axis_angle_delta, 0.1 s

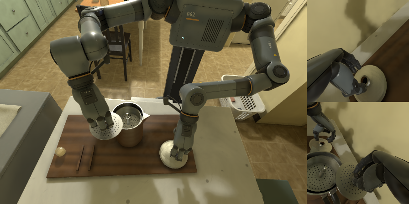R 632 -313 218, 0 -1 -100, 77 63 -1, 5, tips 15 39 123, 25 66 125, 6 53 123, -13 42 57. L 624 -55 84, 1 -1 -100, -100 1 -1, 40, tips 17 -19 124, 26 -75 125, 6 -75 124, -13 -40 67. Base. Camera 859 -153 648, -62 -3 -79, -14 99 8

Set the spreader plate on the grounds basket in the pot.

right position: -1.2 1.5 0.1; rotation: 0.78 0.60 0.18 0.5; gripper: 0.0; thumb: 0.4 1.1 -0.4; index: -0.1 -1.1 -0.3; middle: 0.0 0.0 0.1; ring: 0.0 0.1 -0.1
left position: 0.0 0.0 0.0; gripper: 4.0; thumb: 0.0 0.0 0.0; index: 0.0 0.0 0.0; middle: 0.0 0.0 0.0; ring: 0.0 0.0 0.0
base: 0.0 0.0 0.0
